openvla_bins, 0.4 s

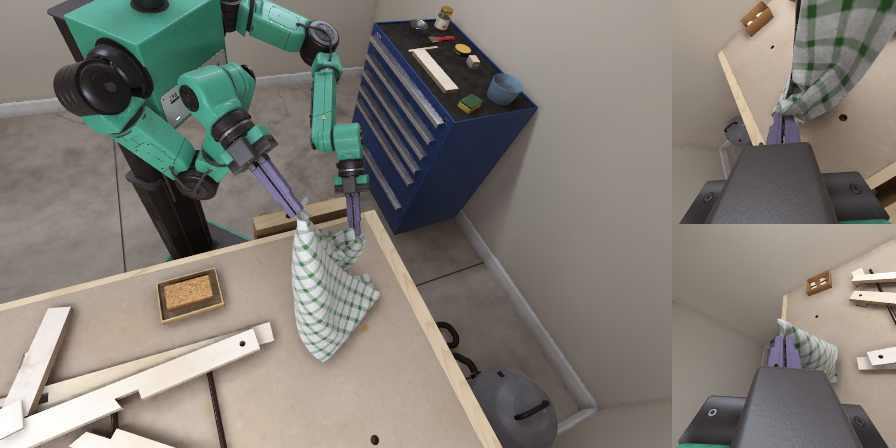R -72 -27 577, 59 79 15, -80 54 28, 2. L 48 18 861, 8 99 15, -97 4 23, 2. Camera 897, 14 -55 -82

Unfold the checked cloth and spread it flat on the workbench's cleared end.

128 117 114 145 179 138 0 161 98 97 117 150 113 0
